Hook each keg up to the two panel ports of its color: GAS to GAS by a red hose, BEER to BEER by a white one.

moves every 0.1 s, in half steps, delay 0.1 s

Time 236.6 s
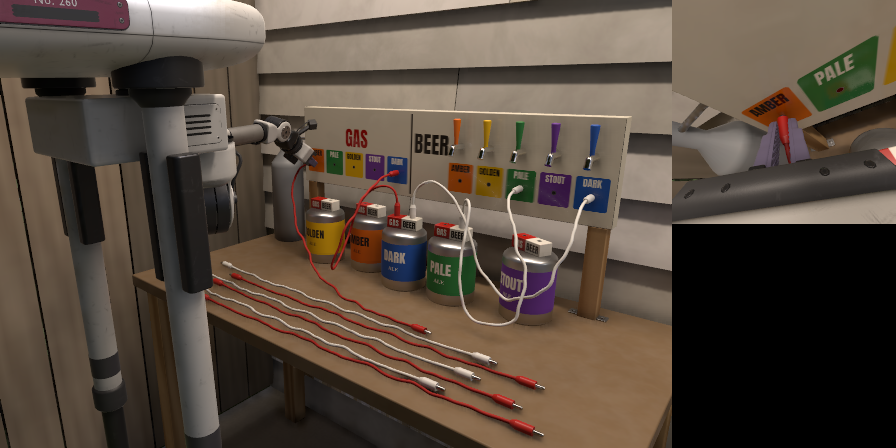C516 R479568662539553575569537438014e413541539

R520502522
R513502515
R509502508505500497500
R504502503504500499500
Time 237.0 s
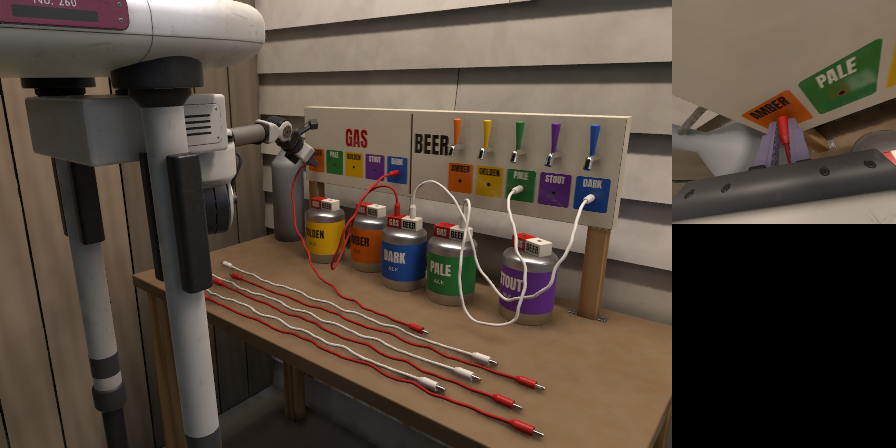C516 R479568662539553575569537438014e414541540

R500502498502500498500
R500502498
hold
hold
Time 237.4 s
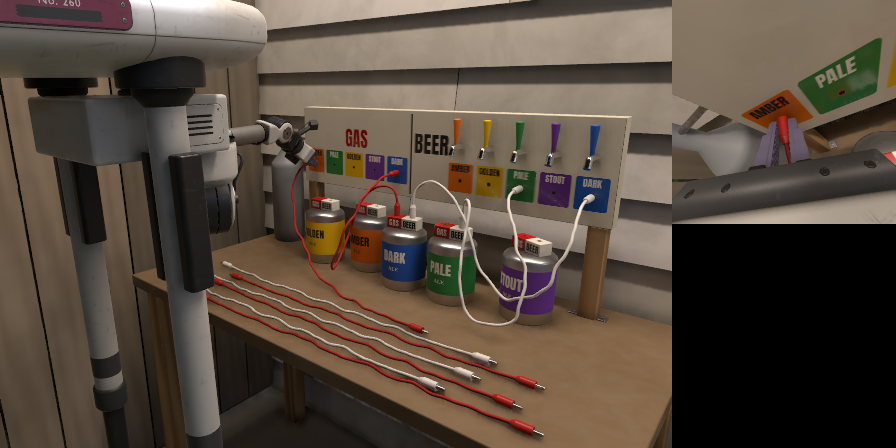C516 R480568662539552576569538439014e412540539

R500502498500500500514
hold
hold
hold
hold
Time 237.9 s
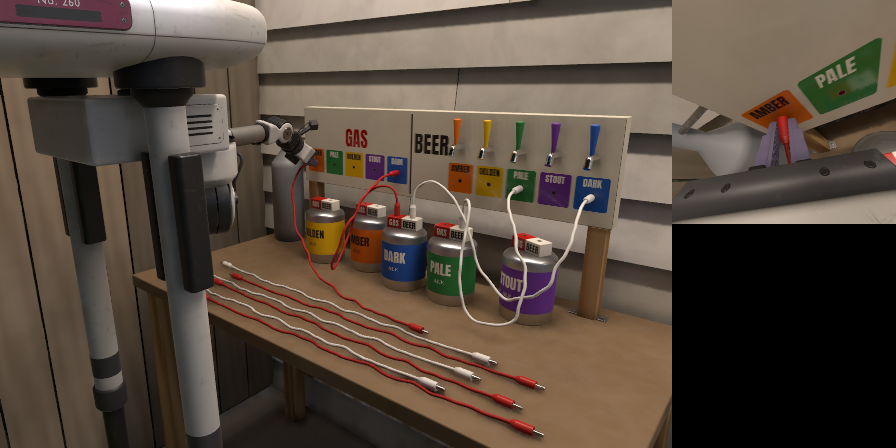C516 R480568662539552576570538439014e413540539

hold
R494490489
R486476469500502498500
R477464439498506498500
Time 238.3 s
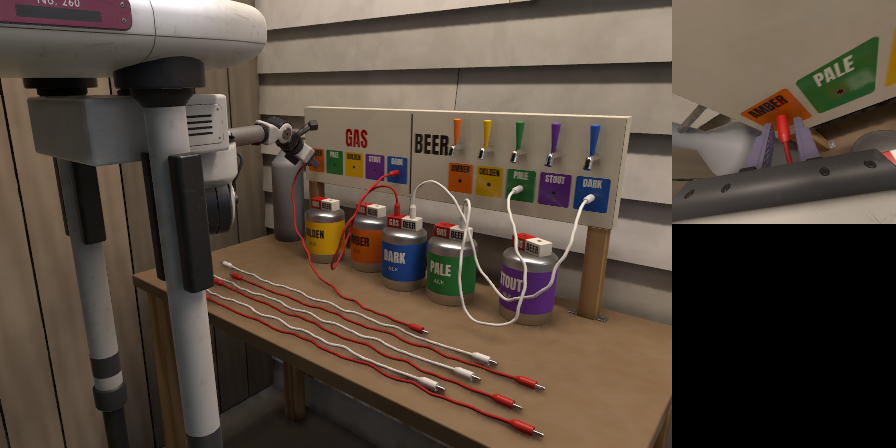C516 R479568661539552576570538439028e411540539

R471460409496514499500e414462451
R473470387492522500500
R479484374490532500500
R491502366488538498500
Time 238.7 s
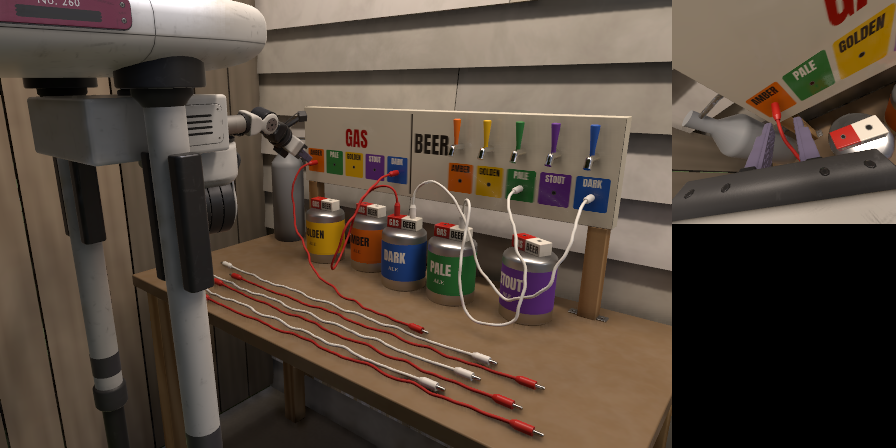C516 R474560644546553571564536432028e394533529

R504518364488538498500
R516530365490536500500
R522536366489536502500
R528540367489534502500
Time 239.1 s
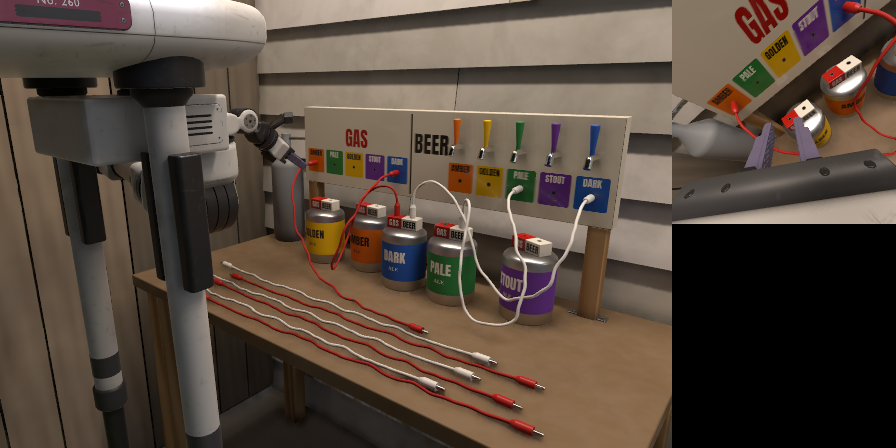C516 R474562616562557554545530416028e378538517

R529544369489532502500
R533546370489532502500
R535548372489532502500
R535550372491532504500
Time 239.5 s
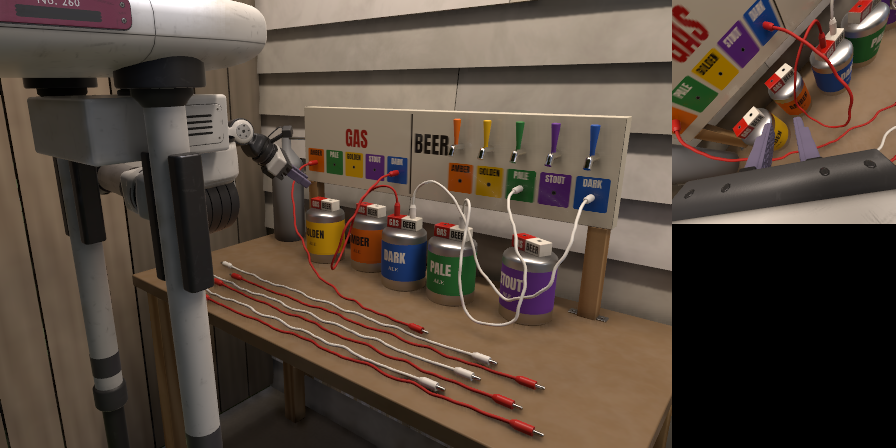C516 R479571588571562535524525406028e370545509

R535552372491532504500
R537554373491532504500
R540554375491532502500
R546554378491532502500
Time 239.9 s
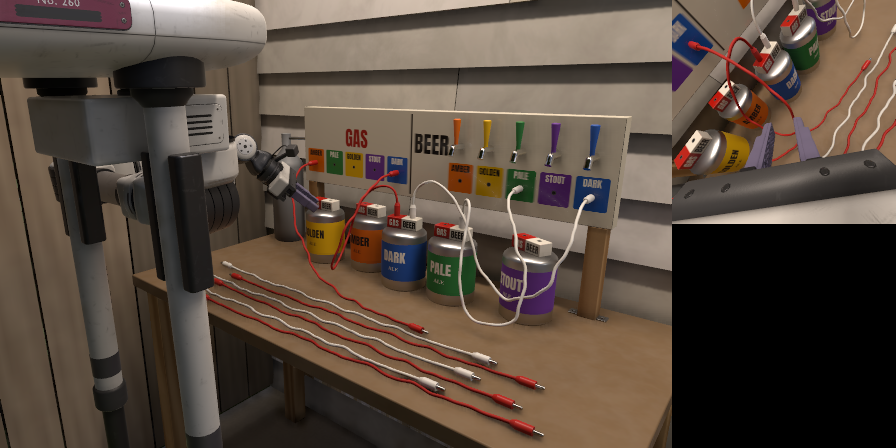C516 R486581562574565515502520402028e367551505

R547556381491534504500
R554560386491538502500
R563562394489542502500
R575564408488544500500
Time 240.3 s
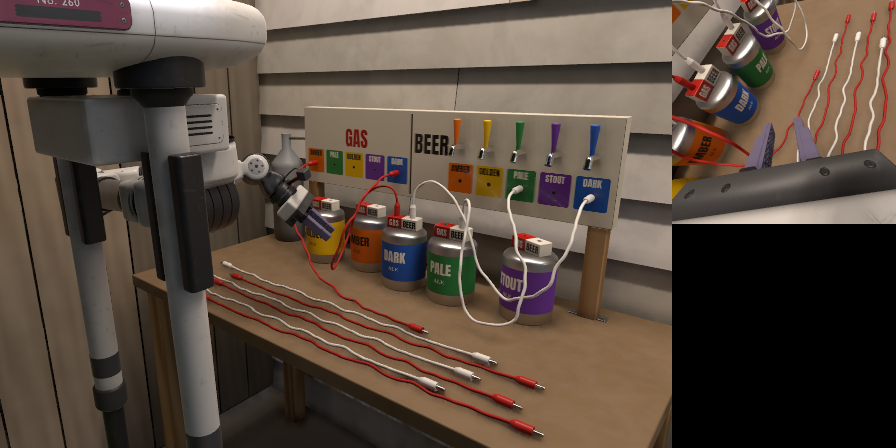C516 R496593537574567493477515404028e369558508

R588566425486546497500
R597568449485548495500
R603564475485546495500
R596562488485542495500
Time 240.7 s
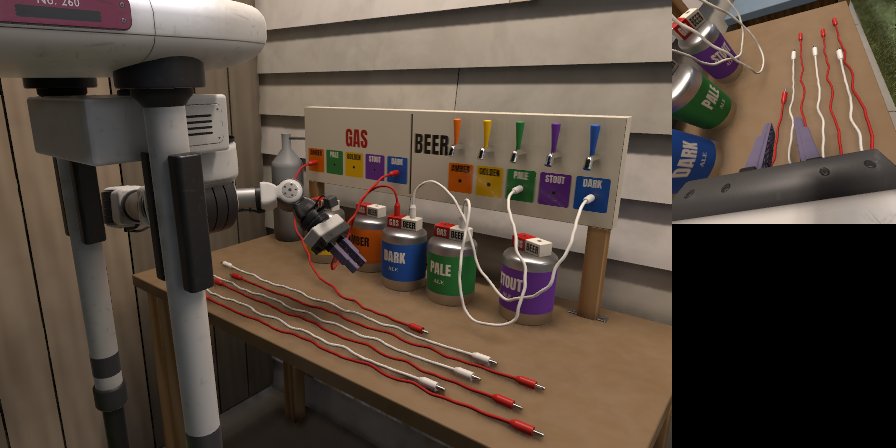C516 R514607521568563462447507416028e387570524

R583560490487534495500
R561560489490524498500
R541558488494512499500
R523550488498504500500
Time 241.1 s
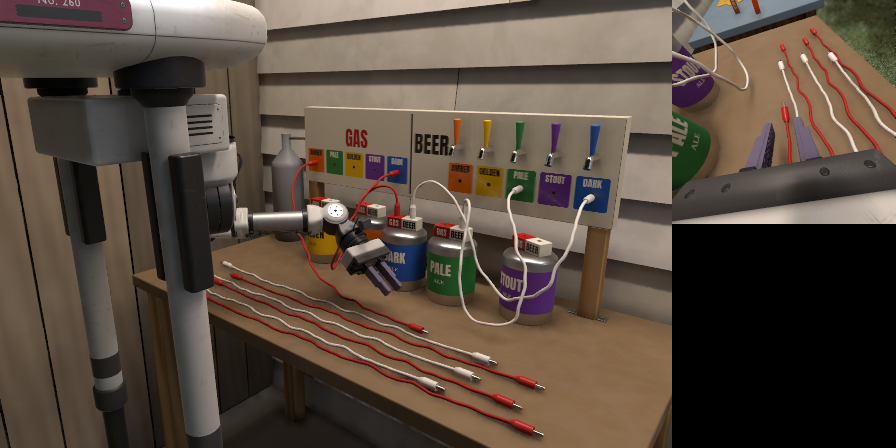C516 R531620518557557440427500432028e411583533

R512538490
R505524495
R503510496
hold
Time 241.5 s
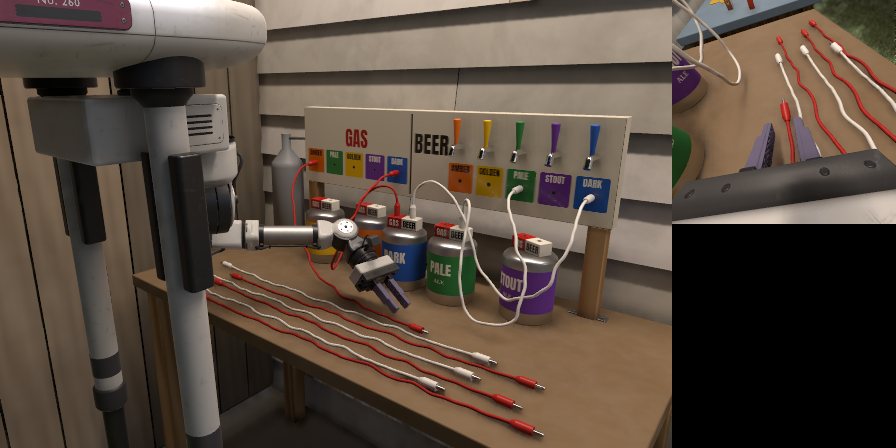C516 R535628516556556438426500433028e415588533

R500500500
hold
hold
R513508484500498500500
R526516468
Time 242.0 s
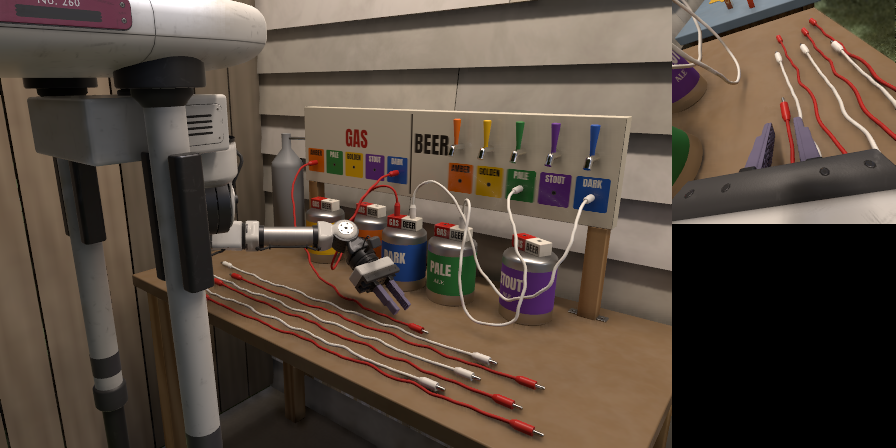C516 R535628516556556438426500433028e415588533

R532520461500496500500
R528522469
R521524476
R515526485
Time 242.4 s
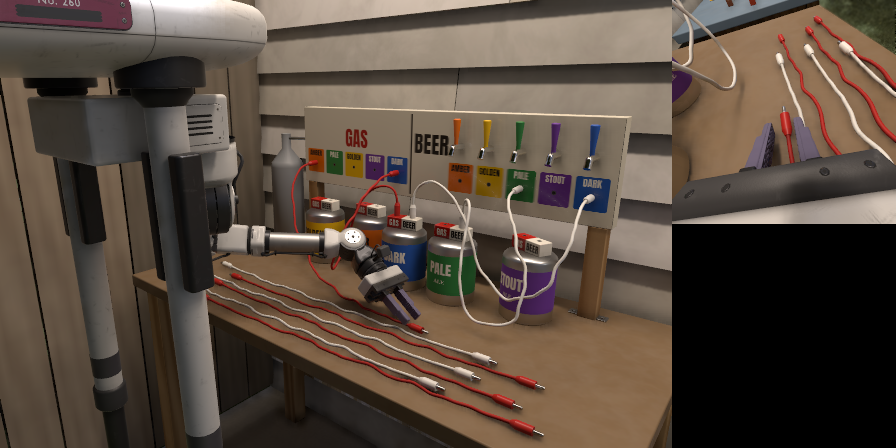C516 R541632509557556440427500431028e419590533

R509516494
R503508496
R501504496
R500504498500500500472
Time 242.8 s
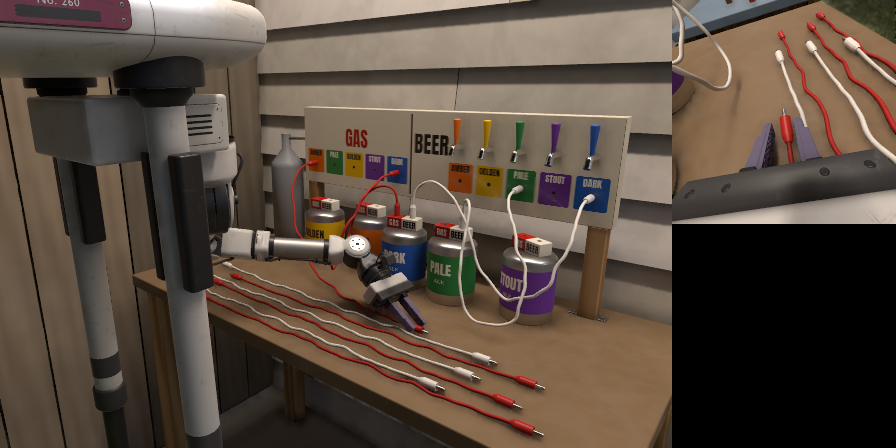C516 R543635508557556440427500431028e421592533

hold
hold
hold
hold
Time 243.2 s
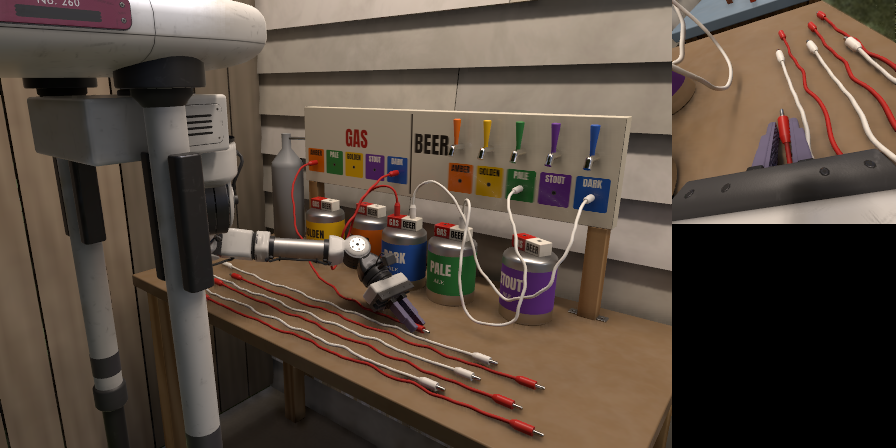C516 R543635508558555440428500431015e421592533

hold
R498502498
hold
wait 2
R493478503
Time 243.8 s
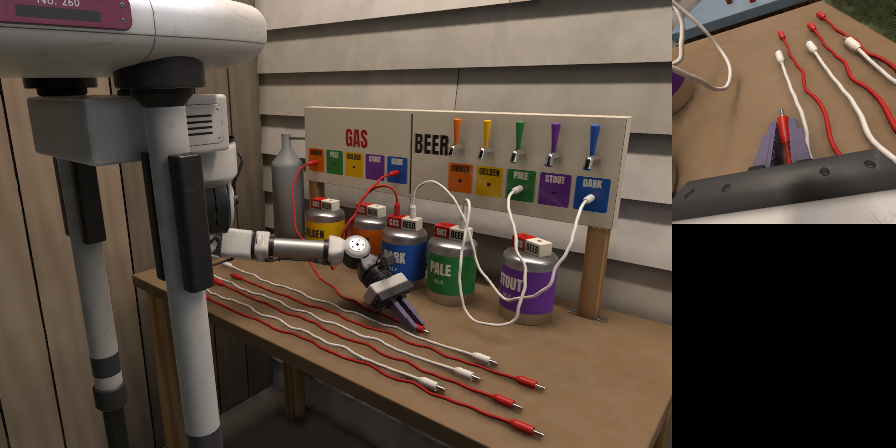C516 R543635507558555440428500431014e421592533

R483452505502500502500
R456430496504500503500
R432422483507500503500
R413426475511502506500
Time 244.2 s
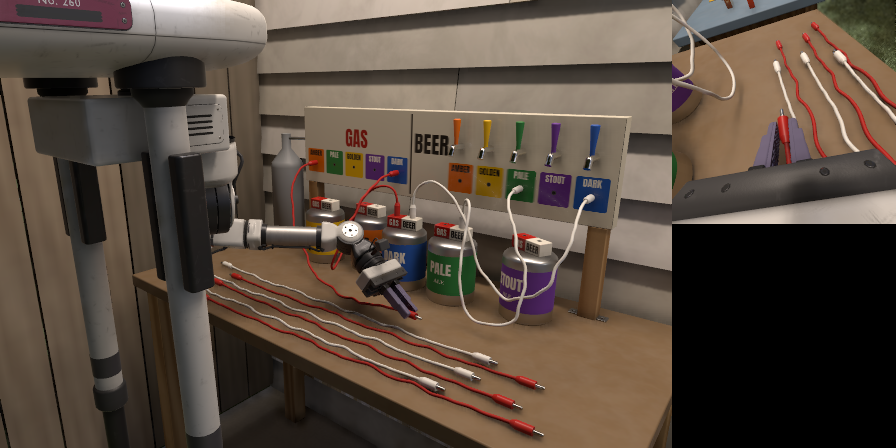C516 R537625507557558441428501431014e416586534

R406430480516508511500
R414426512523518519500
R429418550528524524500
R445414575530528524500
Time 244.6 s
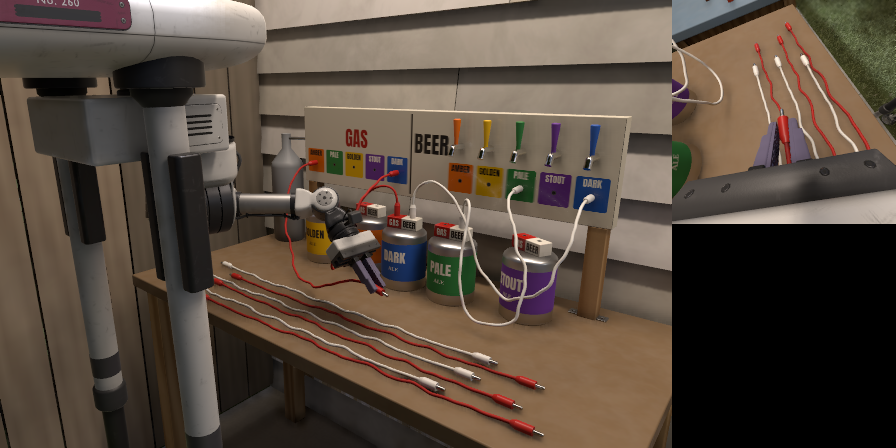C516 R518610506546571447422503437014e402570534

R457414585532530522500
R464414593535532521500
R469416598537532519500
R472418603537532517500
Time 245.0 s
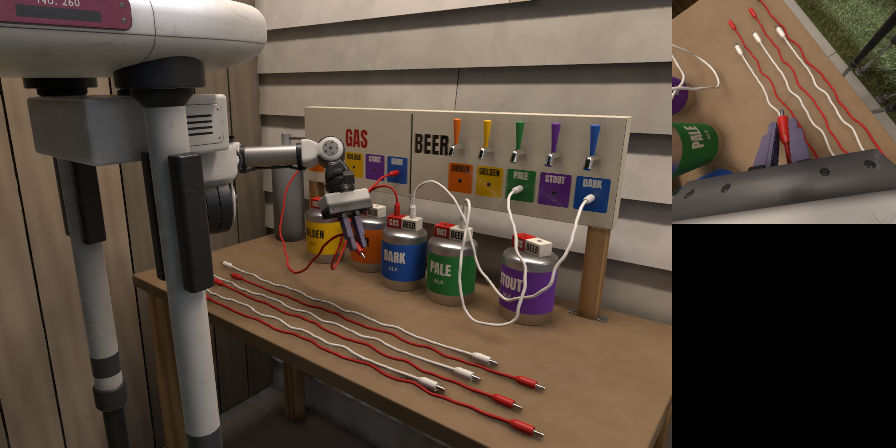C516 R509593525523588459410503456014e406548537

R476418605537532517500
R479418608538530513500
R481420608540530512500
R483422611541532510500e527434489
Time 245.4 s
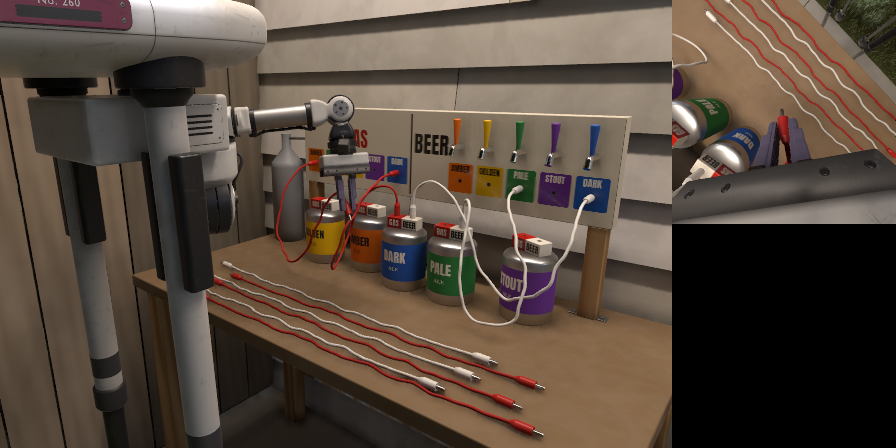C516 R504576547506598481403502477014e413531538

R486424615543532508500
R493432621544532504500
R501440624546532503500
R510452630547532499500
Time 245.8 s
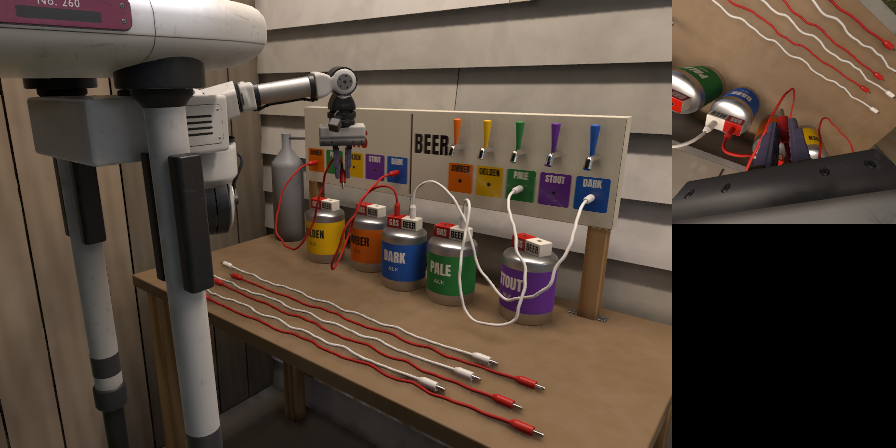C516 R502561571501599511400501500014e417520536

R521470632547530497500
R537502625542526494500
R550532611536520495500
R553548596530516493500
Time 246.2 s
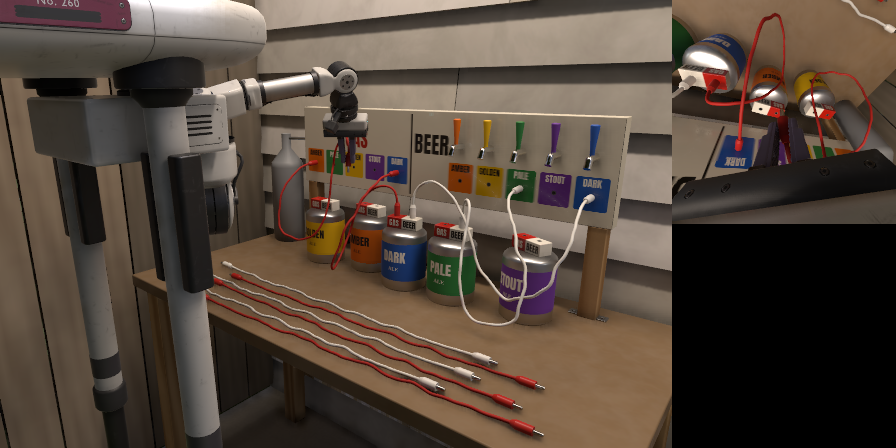C516 R507558597508592539402500520014e422519536

R550552579525512495500
R541552563519508496500
R531554549513506496500
R520556536507504497500
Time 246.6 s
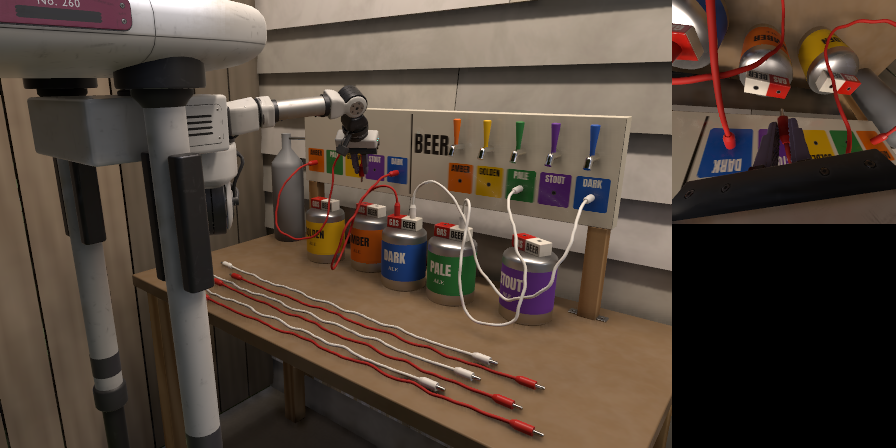C516 R517568612514584552404499527014e428526540

R512554525
R507544516502500498500
R504532511
R501518506
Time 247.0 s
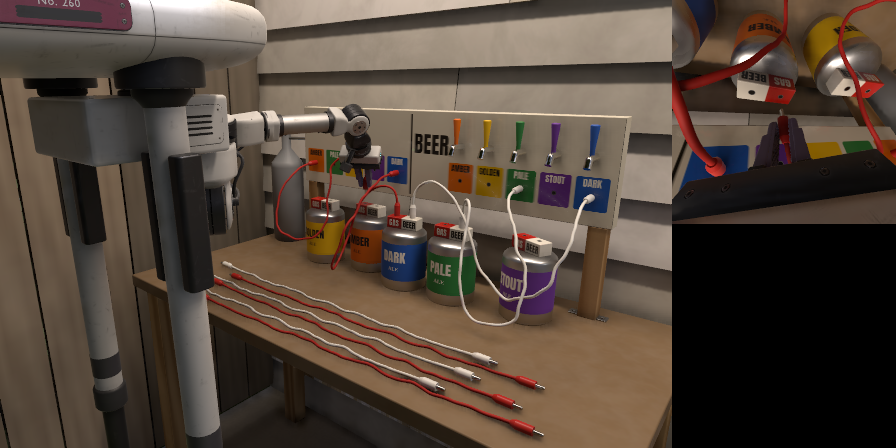C516 R519578617516583554404500528014e431532542

R500506502
hold
hold
hold
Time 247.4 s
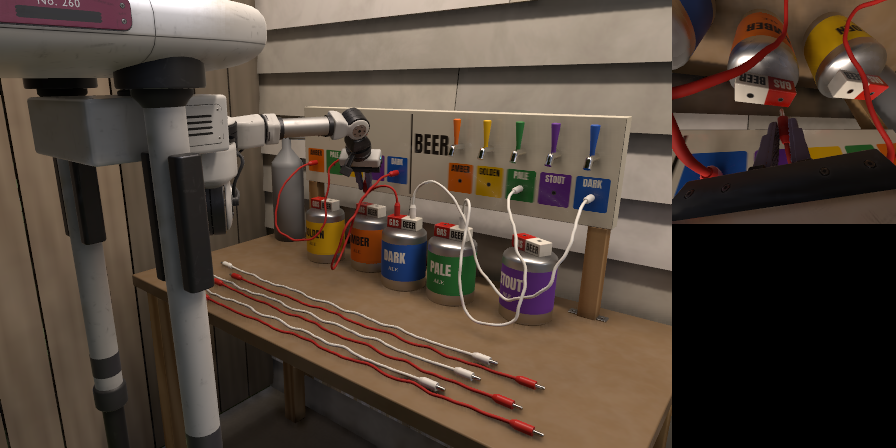C516 R519580617516583554404500528014e431534543

hold
hold
hold
hold
